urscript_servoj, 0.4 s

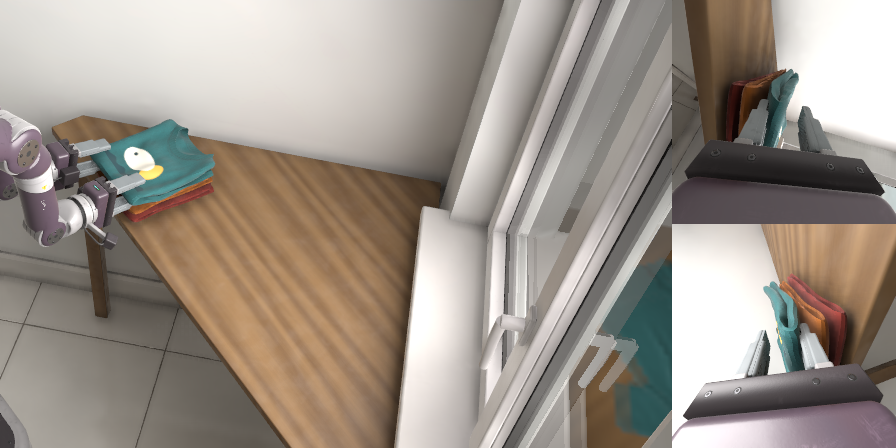R joints -19 73 45 59 14 -73 -90, 584 -64 75, 97 9 -24, -24 -1 -97, 43. L joints -23 70 49 56 23 -72 -91, 578 54 81, 97 -2 -24, 24 1 97, 43. Torso joints 754. Base. Camera -124 -1221 1604, 49 42 -76, 74 -66 12
servoj([-0.3300, 1.2672, 0.7925, 1.0294, 0.2395, -1.2771, -1.5674]) # right
rq_move(139) # right
servoj([-0.4074, 1.2270, 0.8567, 0.9790, 0.3933, -1.2585, -1.5905]) # left
rq_move(138) # left
set_torso([0.754])
set_base([0.000, 0.000, 0.0000])

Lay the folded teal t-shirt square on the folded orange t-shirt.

servoj([-0.3405, 1.2284, 0.8266, 1.0707, 0.2476, -1.3117, -1.5584]) # right
rq_move(128) # right
servoj([-0.4207, 1.1832, 0.8910, 1.0220, 0.4028, -1.2888, -1.5777]) # left
rq_move(127) # left
set_base([0.000, 0.000, 0.0001])
